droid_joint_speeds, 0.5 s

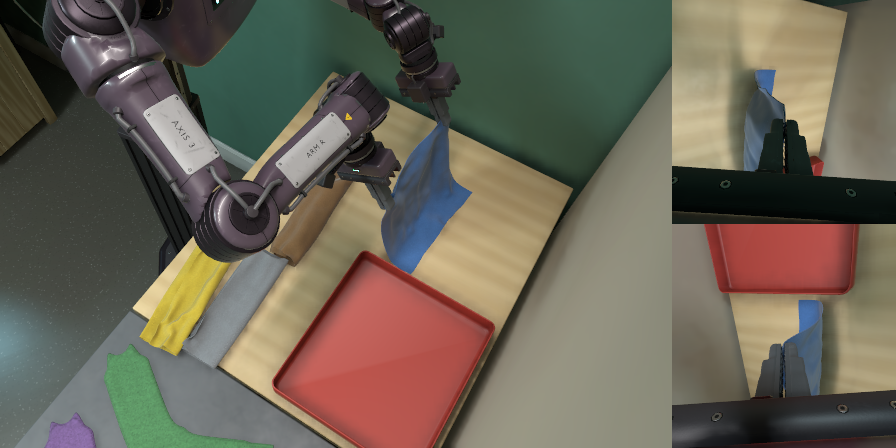R joints 58 26 -90 106 -79 -63 83, 439 -63 1009, 51 -8 -86, -85 13 -52, 2. L joints -11 17 -12 116 -23 -68 -56, 475 162 1015, 52 -8 -85, 84 -13 52, 2. Torso joints 937. Base. Camera 561 -633 1957, -17 45 -88, 92 40 2

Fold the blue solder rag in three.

[-0.09, 0.01, -0.05, 0.00, 0.10, 0.01, -0.05, 1.00, -0.11, 0.02, 0.01, 0.00, -0.01, 0.01, 0.02, 1.00, 0.000, 0.000, 0.000, 0.000]
